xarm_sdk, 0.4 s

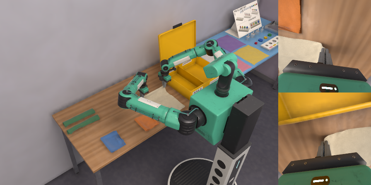R 654 -123 66, -2 -1 -100, -100 1 2, 2. L 656 111 69, -1 -1 -100, 100 -1 -1, 2. Base. Camera -554 1061 1519, 59 -45 -67, -62 -79 -1
right.set_servo_cartesian([654.1, -123.0, 65.8, 179.0, -0.3, -90.6])
right.set_gripper_position(15)
left.set_servo_cartesian([655.9, 111.2, 68.7, -179.7, 0.4, 89.7])
left.set_gripper_position(15)
base.move(0.0, 0.0, 0.0)

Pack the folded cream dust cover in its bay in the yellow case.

right.set_servo_cartesian([627.1, -122.6, 90.3, 186.0, -0.1, -90.6])
right.set_gripper_position(0)
left.set_servo_cartesian([628.1, 110.8, 92.3, -186.7, 0.6, 89.6])
left.set_gripper_position(0)
base.move(0.1, 0.0, 0.0)
